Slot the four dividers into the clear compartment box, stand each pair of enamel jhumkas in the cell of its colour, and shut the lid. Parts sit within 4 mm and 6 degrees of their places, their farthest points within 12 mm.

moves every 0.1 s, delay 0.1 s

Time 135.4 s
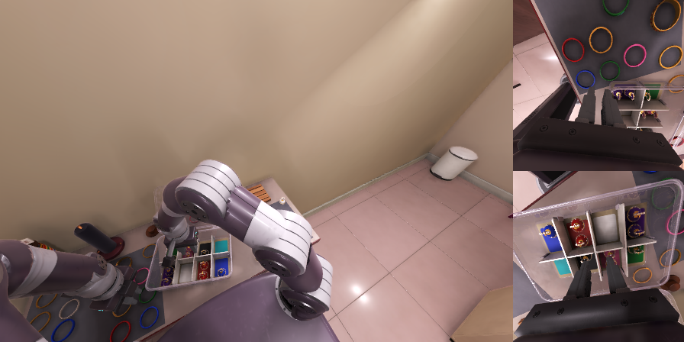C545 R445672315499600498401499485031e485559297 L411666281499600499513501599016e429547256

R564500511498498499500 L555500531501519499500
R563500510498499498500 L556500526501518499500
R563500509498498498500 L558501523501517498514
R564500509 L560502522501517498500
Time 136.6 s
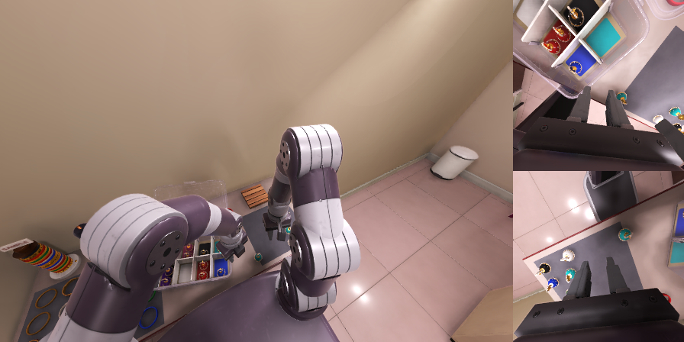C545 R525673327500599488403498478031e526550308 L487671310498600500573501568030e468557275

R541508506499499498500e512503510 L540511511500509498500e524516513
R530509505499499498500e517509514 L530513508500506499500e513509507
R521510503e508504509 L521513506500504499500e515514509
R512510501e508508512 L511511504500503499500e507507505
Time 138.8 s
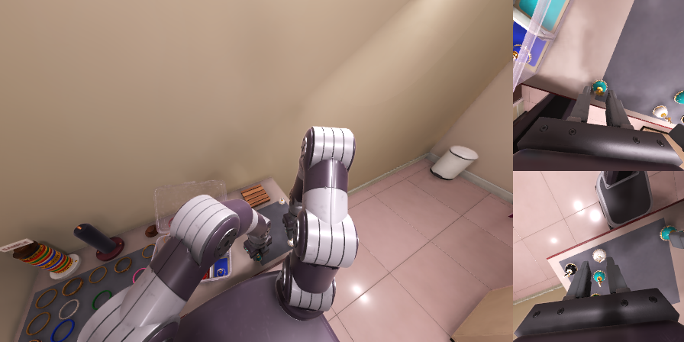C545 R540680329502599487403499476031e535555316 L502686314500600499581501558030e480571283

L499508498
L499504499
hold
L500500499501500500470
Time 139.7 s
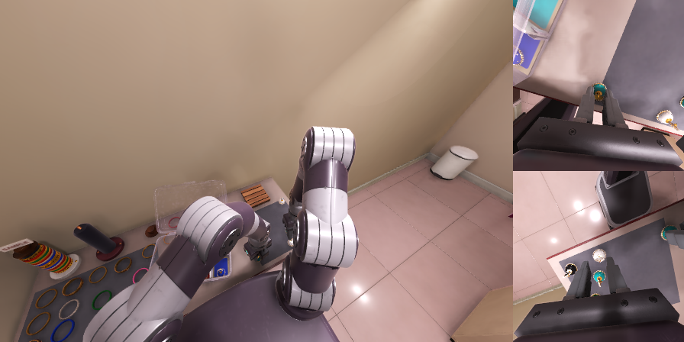C545 R540680329502599487403499476031e535555316 L502689314500600500581500559019e481572284

L499484499
L495471500500502500500
L488461501500504500500
L473460502499509500500
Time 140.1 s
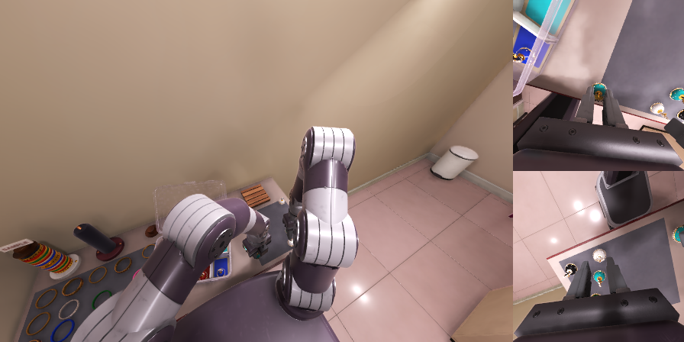C545 R540680329502599487403499476031e535555316 L500677314500600501583500556019e476564279

L459464505499514500500
L450475507499516500500
L448486506500517501500
R500500499 L452493506500516501500
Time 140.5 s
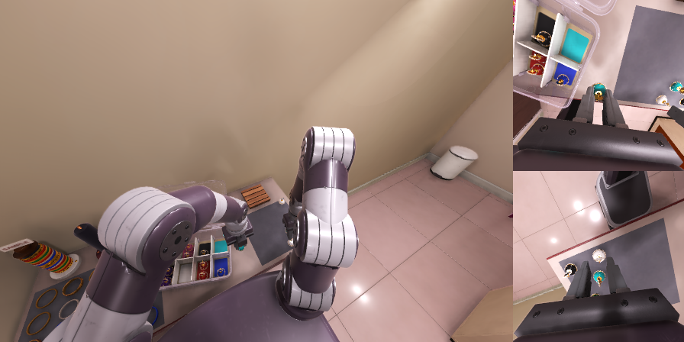C545 R540679329502599487403499476031e535555316 L480666317501600500594499535019e462555276

L459497505500514501500
R500499499 L467499503500512501500
L473500503500509501500
L482500502500506501500
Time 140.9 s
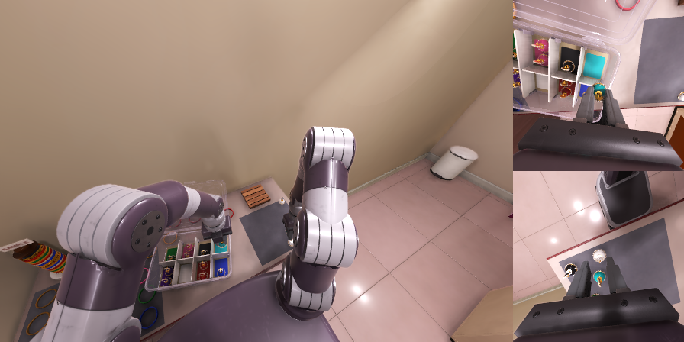C545 R540680329502599487403499476031e535555316 L465665320500600499598500518019e455554277

L490499500501504501500
L495499499
L498499499500500500500
hold
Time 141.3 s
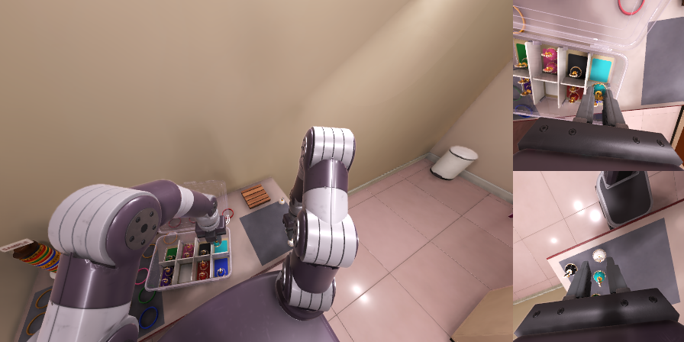C545 R540680329502599487403499476031e535555317 L462665320500600500599500515019e453554277

hold
hold
R499502499 L500506499
R499506498500501500500 L500515499
R499510499500501499500 L500524499
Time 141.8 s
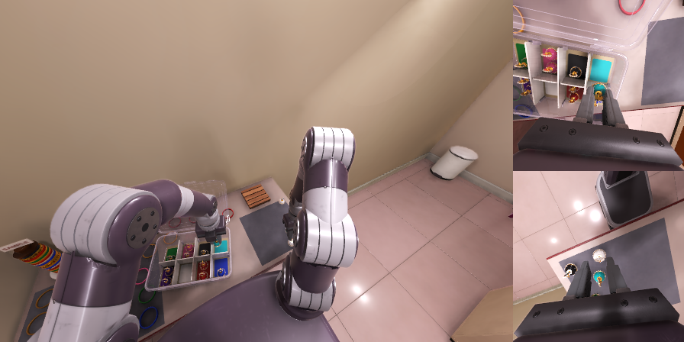C545 R540681329502599486403499476031e536557318 L462667320500600500599500515019e454556279

R499513499500502499500 L500531499
R499513498 L500531499
R500511499 L500527499
R500508499 L500521499
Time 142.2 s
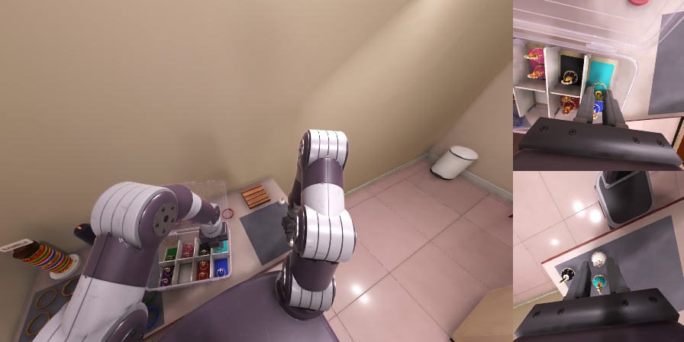C545 R540686329503599486402500478031e536561322 L463680320500600499599501515019e456564287

R499506499 L499516498
R499504498 L499509498
R500502498 L499505499
L500502499
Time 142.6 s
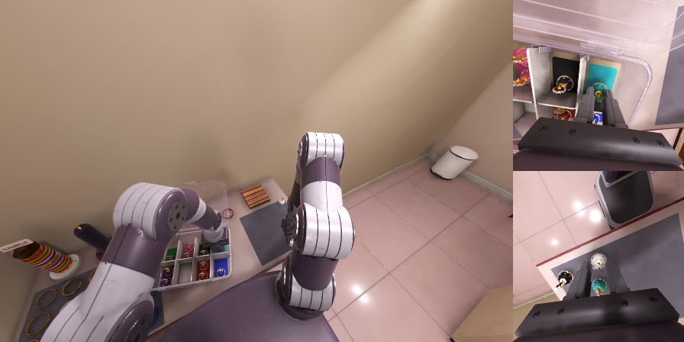C545 R540689329503599486402500478031e536563324 L462687320500600500599500515019e456568289

R500500499500500500470 L500500499500500499511
hold
R499499499
hold
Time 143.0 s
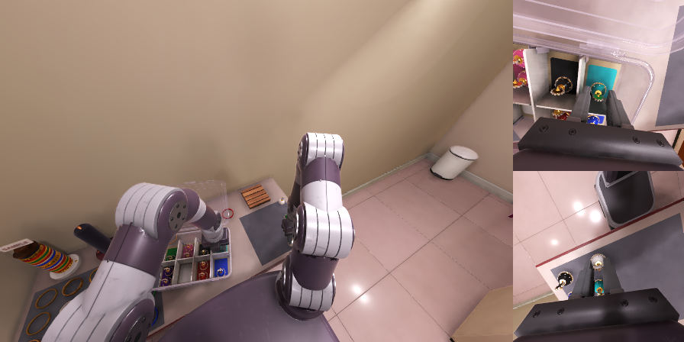C545 R540690329503599486402500478020e536564324 L462687320500600500599500515030e456568290

R499498499
R500492499 L500493498
R499484498 L499484498
R495472496 L496470498501499500500
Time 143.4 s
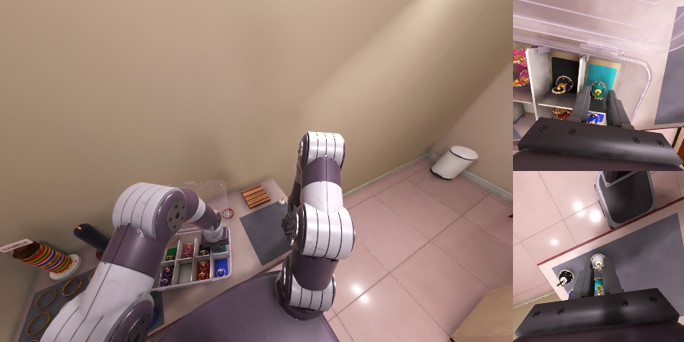C545 R540686328503599486402500478020e536561321 L462684320500600500599500515030e455565288

R489462494 L490460497500497500500
R474462489500500500500 L476459495500493500500
R458467485500501500500 L461462493500489500500
R447476482 L450473491499485501500
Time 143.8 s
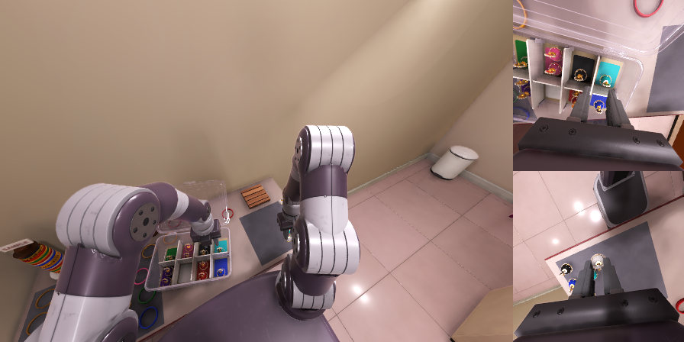C545 R529671326504599487402501479020e527549307 L452667319501600501597499525030e448554277

R441485480499501501500 L443483490499483501500
R439492480 L440491490499482500500
R438497478499502502500 L439496489499482501500
R438499478 L439499489500482501500
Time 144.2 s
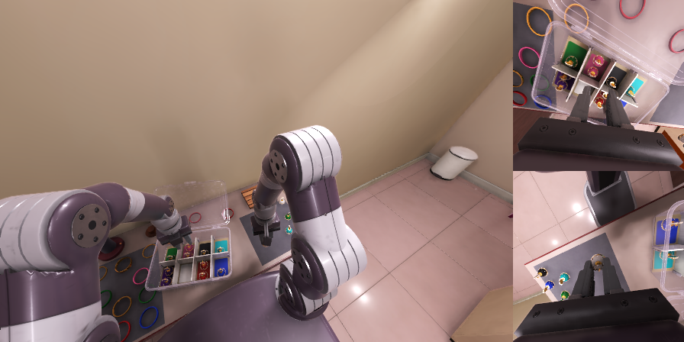C545 R503667317505599487402502480020e516546299 L427662315501600500587499549030e436551272

R438499478499501502500 L439500489500482501500
R437499478499501502500 L438500488499482501500
R437499478499502502500 L437500488499482502500
R439499479 L439500489500482502500
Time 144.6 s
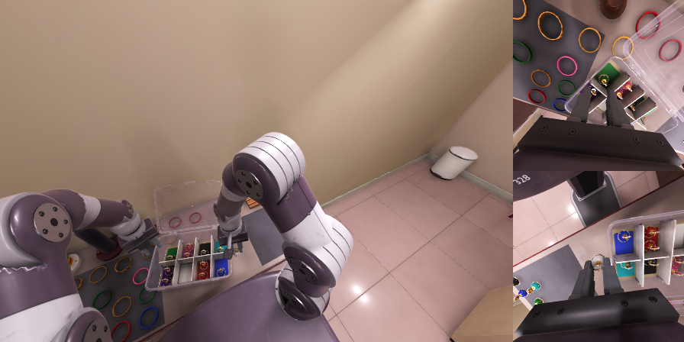C545 R477667309505599487402502482020e502549295 L400662311501600500570499571030e423553271

R439499479 L439499490500481501500
R441499479499501501500 L441499489500482501500
R445499480499502501500 L445500490500484502500
R453499483 L453500491499486502500
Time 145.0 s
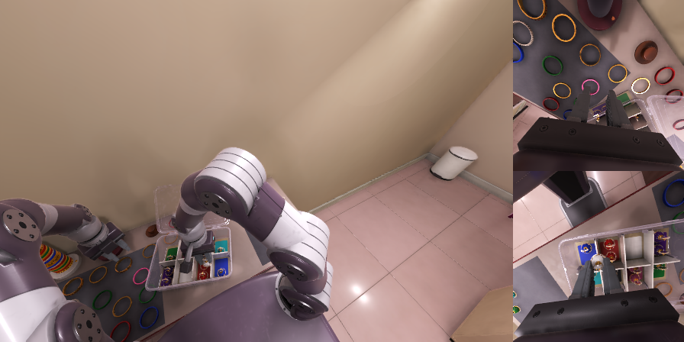C545 R451666300505599487401502484020e489554292 L375662307501600501549499587030e410558270

R461499486 L460499492499488501500
R469500489 L468499494500490501500
R475500491500501501500 L475499496500492501500
R484499494 L483499497500495501500
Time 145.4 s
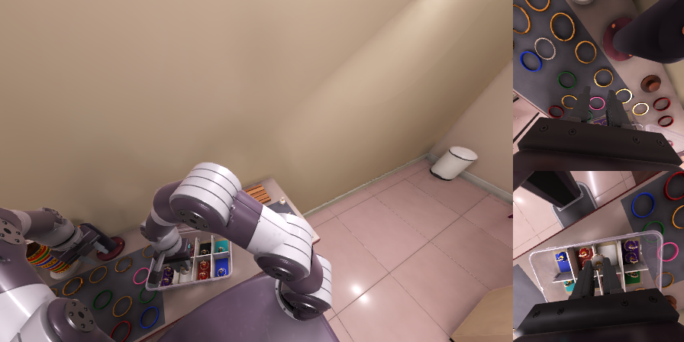C545 R436667296504599486401502485020e481559290 L360662304501600500535500594030e402563269

R491499496 L490499497500497501500
L497499499
R500499499
hold
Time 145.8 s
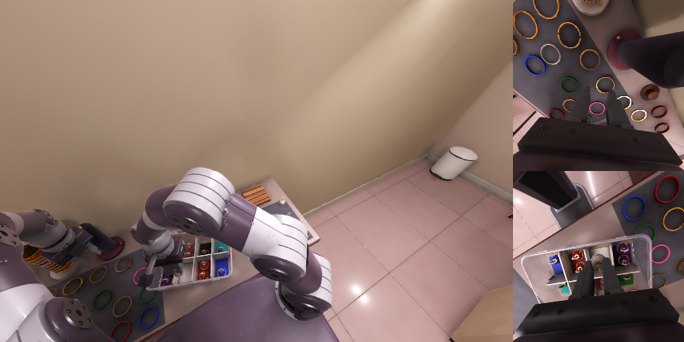C545 R433667295503599486401501485020e479560289 L357662304500600500533500595030e401564269

hold
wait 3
R503499500 L503498500
hold
hold
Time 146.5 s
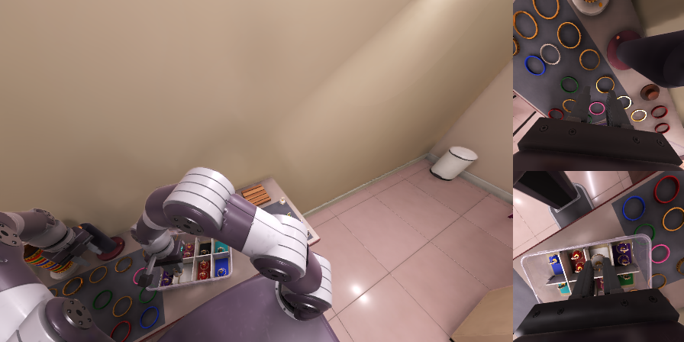C545 R434667295503599486401501485020e480560289 L357662304500600500533500594030e401563269

R502500500
hold
hold
R502504499
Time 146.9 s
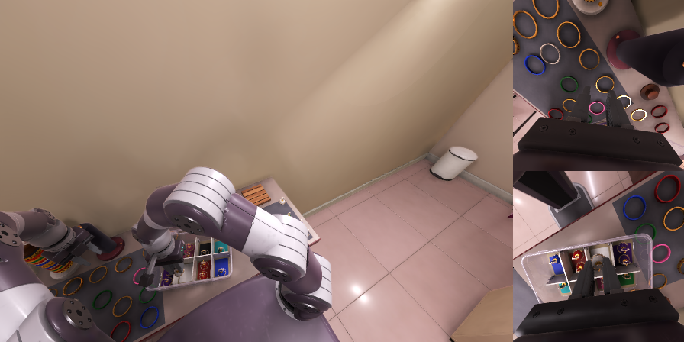C545 R434667295503599486401501485020e480560289 L357662304500600500533500594030e401563269

R502512499
R501522499500501501500
R502530500 L502499500
R502531500
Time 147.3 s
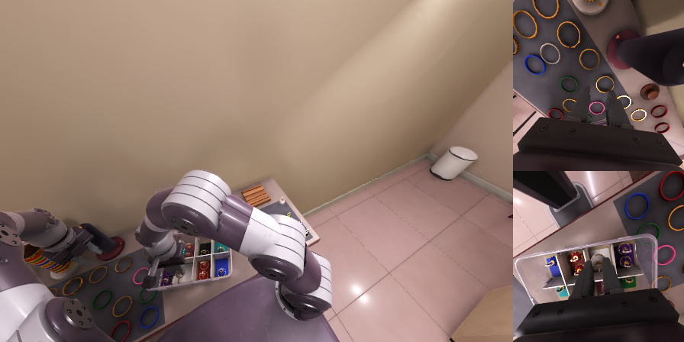C545 R434674295503599486401501486020e475565291 L357662304500600500533500594030e401563269

R502527500500500501500
R501522499
R501517499
R501511500
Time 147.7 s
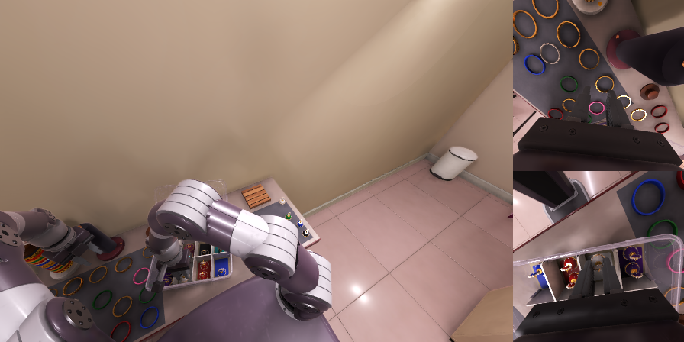C545 R434686295503599486401501486020e471571292 L358662304500600500533500594030e401563269

R501506500
R501502500
R501500499500500500511
hold
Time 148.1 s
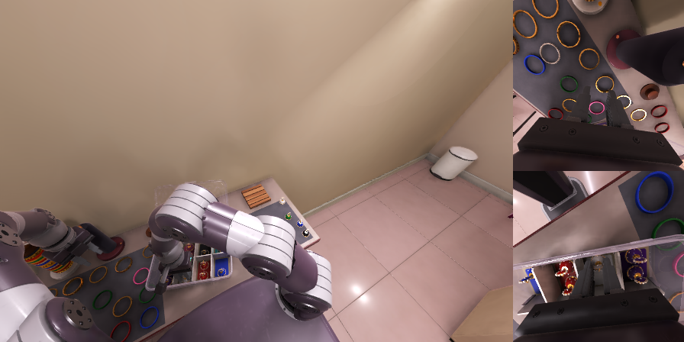C545 R434689295502599486401500486021e470573292 L358662304500600500533500594030e401563269

hold
R502494500
R502487500
R502475500
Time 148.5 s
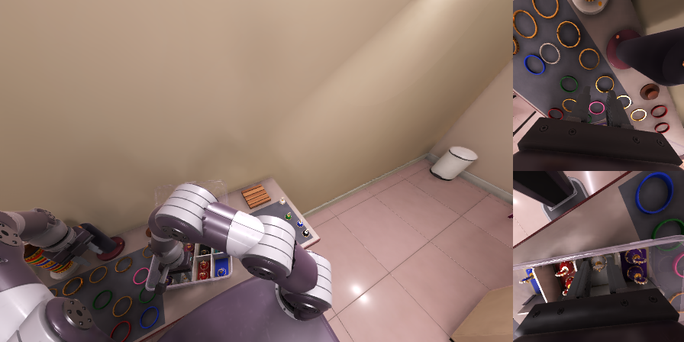C545 R434687295502599486401501486031e471571292 L358662304500600500533500594030e401563269

R504464501
R513467505
R524476510501499500500
R538486517502498501500
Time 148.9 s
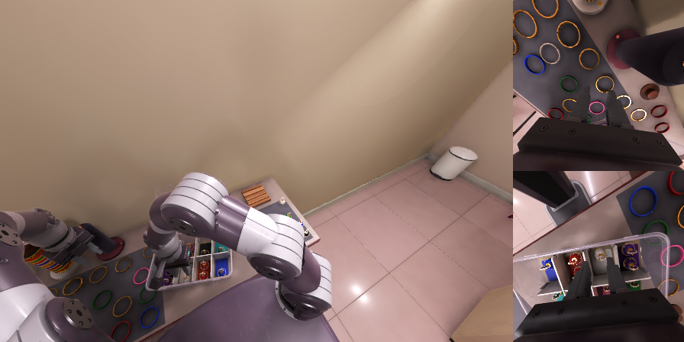C545 R438674297502599486401500486031e480561291 L358662304500600500533500594030e401563269

R549495522502497501500
R556499525502497500500
R559501526502497500500
R560501527503497500500
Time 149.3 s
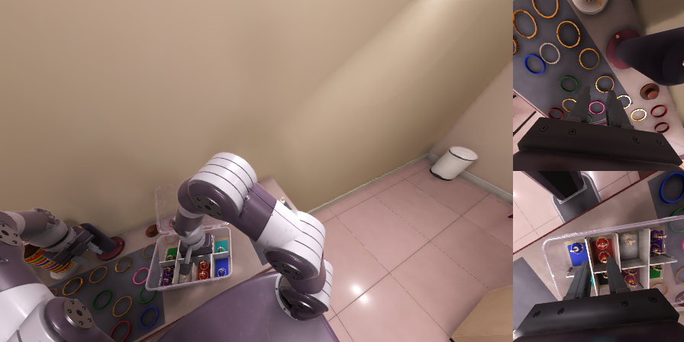C545 R459672306500599489402498482031e493554296 L357662304500600500533500594030e401563269

R561500528503496500494
R560500527503496499500
R561500527503497499500
R561500527503497499500
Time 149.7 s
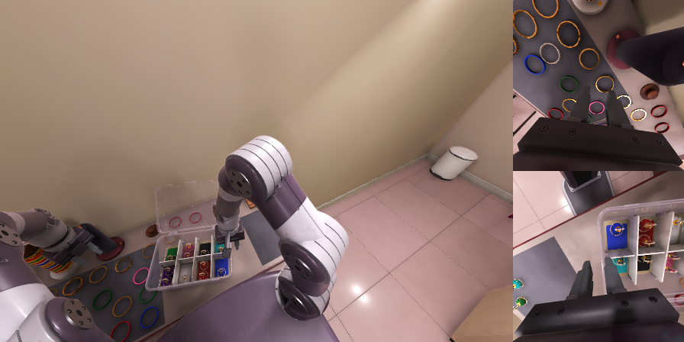C545 R484672318499600492403497477025e507551301 L357662304500600500533500594030e401563269

R561500527503497499500
R560500527504497499500
R560500527504496499500
R559500526503496499500
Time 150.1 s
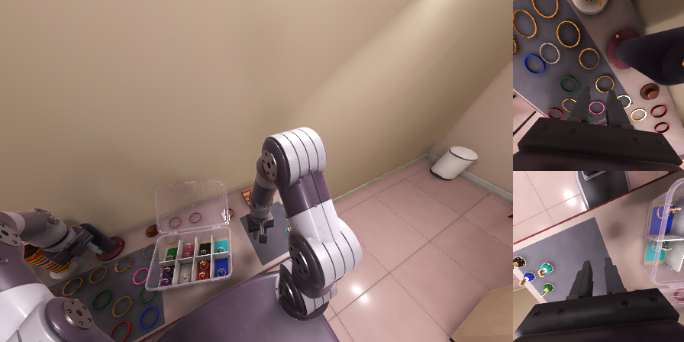C545 R510672330498600496404497472025e522550306 L357662304500600500533500594030e401563269

R556500524502497498500
R549502521503498498500
R542504518502498499500
R530510513502498499500
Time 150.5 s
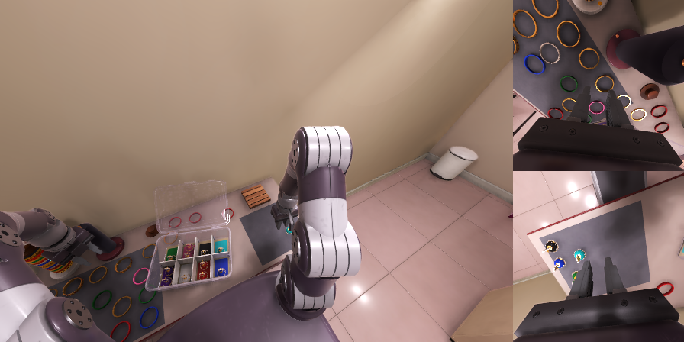C545 R532673339498600499405497468025e533552311 L357662304500600500533500594030e400563269

R519516508
R509515504
R504510501
R502505500
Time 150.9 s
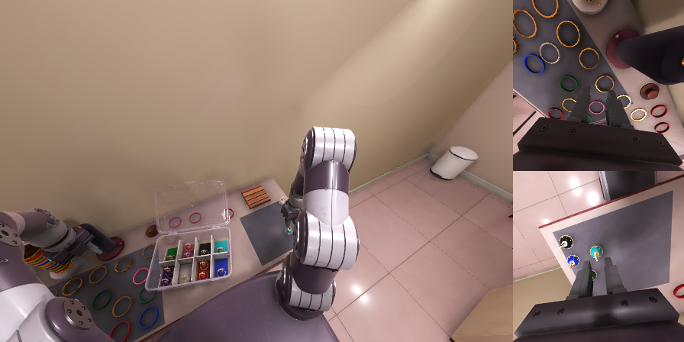C545 R539679342498600500406498467025e536556317 L357662304500600500533500594030e400563269

hold
R500500499
R500500499
hold
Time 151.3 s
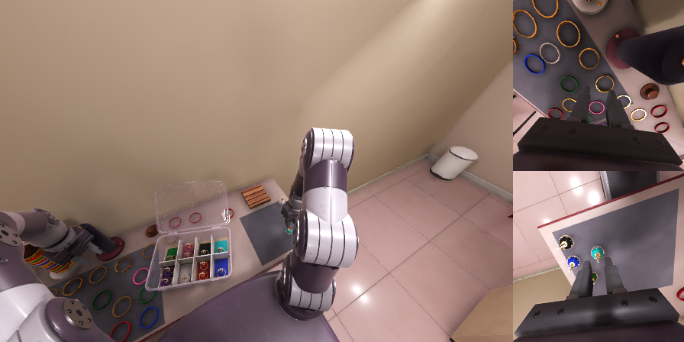C545 R539680343499600500406499467025e536557317 L357662304500600500533500594030e400563269

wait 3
R500499499
hold
R500500499
hold
hold
R500504499
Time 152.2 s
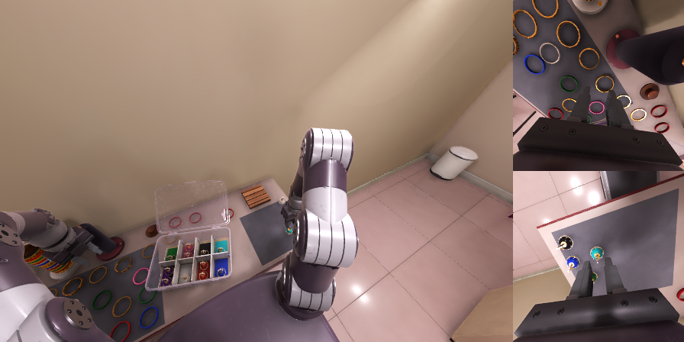C545 R539680343499600500406499467025e536557317 L357662304500600500533500594030e400563269

R500509499500500499500
R501514499
R501516499500500499500
R501514499
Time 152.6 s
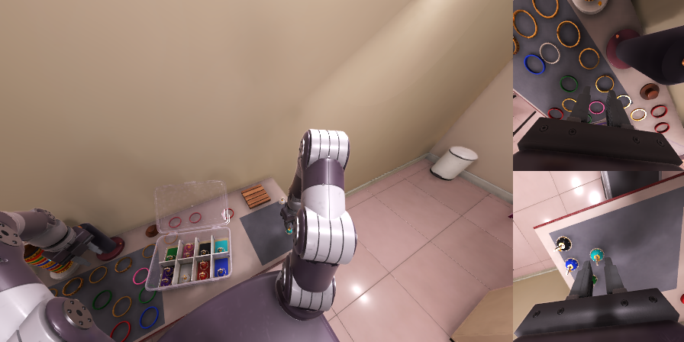C545 R539685342500600500406500467025e536561322 L357662304500600500533500594030e401563269

R501511499
R501507499e501505510 Le500501500
R500504499
hold
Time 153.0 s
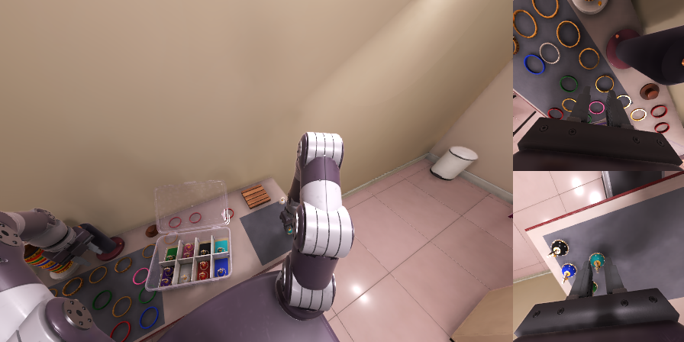C545 R539689342500600500406500467025e536564326 L357662304500600500533500594030e401564269

R501500499500500500476 L500499499
R501500499
hold
hold
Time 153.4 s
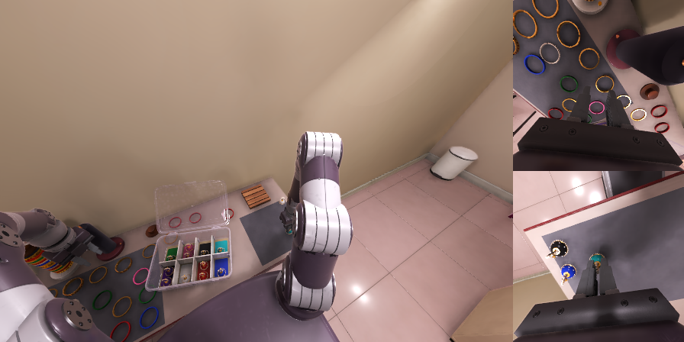C545 R539690342500600500406500467011e537564326 L357662304500600500533500594030e401564269

R500498500
R500493499
R500485499
R497471498500502500500
R491461497500506500500
